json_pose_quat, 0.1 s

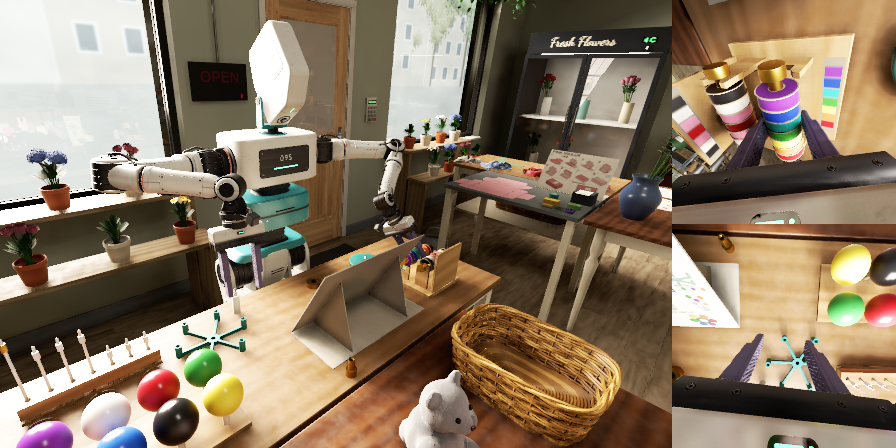R 433 -331 218, 15 -1 -99, -10 -99 0, 68. L 460 390 85, 44 35 -82, -88 -2 -48, 54. Base. Camera 1174 -702 733, -68 63 -38, 67 74 3
{"right": {"position": [0.433, -0.331, 0.218], "rotation": [0.003, 0.996, -0.052, 0.074], "gripper": 0.068}, "left": {"position": [0.460, 0.390, 0.085], "rotation": [0.292, -0.711, 0.638, -0.051], "gripper": 0.054}, "base": [0.000, 0.000, 0.000]}

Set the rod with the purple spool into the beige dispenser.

{"left": {"position": [0.463, 0.389, 0.069], "rotation": [0.292, -0.710, 0.639, -0.051], "gripper": 0.046}}
